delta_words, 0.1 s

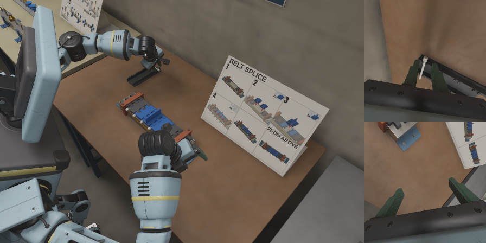R 22 749 448, 44 87 21, 82 -49 28, 100. L -133 848 1084, 11 88 47, -65 42 -63, 26. Base. Camera 1789, 0 76 65, 100 0 0

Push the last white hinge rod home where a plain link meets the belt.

R right 0 L right 2 down 6 away 2 tipaway 0 B500500500
